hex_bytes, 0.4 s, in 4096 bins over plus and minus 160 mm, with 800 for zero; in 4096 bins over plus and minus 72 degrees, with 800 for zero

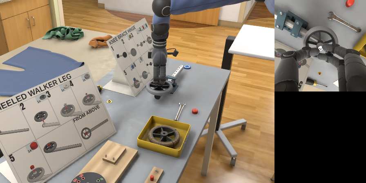R 102 663 1200, 1 100 -1, 2 -1 -100, 0, tips 0 -13 159, 15 14 161, -15 2 158. Base. Camera 1585, 0 51 86, 100 -1 0

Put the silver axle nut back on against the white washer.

81D7C47FC7F77F5C7CFF9800800800800800800800800800800800800
